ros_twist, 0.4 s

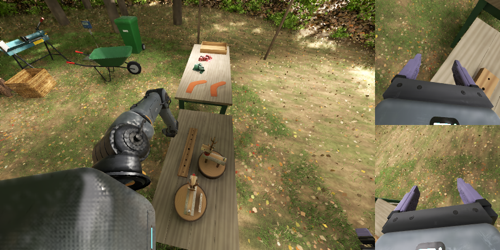R 732 -100 1249, 75 16 -64, 10 -99 -13, 94. L 118 746 885, -12 68 -72, 99 15 -3, 78. Base. Head 80 52. Camera 173 74 1785, 11 61 -79, 98 -18 0

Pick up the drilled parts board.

right_twist: {linear: {x: 0.000, y: 0.000, z: 0.000}, angular: {x: 0.00, y: 0.00, z: 0.00}}
right_gripper: {position: 0.094}
left_twist: {linear: {x: 0.157, y: -0.177, z: -0.042}, angular: {x: -0.03, y: -0.03, z: -0.59}}
left_gripper: {position: 0.094}
cmd_vel: {linear: {x: 0.000, y: 0.000}, angular: {z: 0.000}}
head: {pan: 0.00, tilt: 0.00}
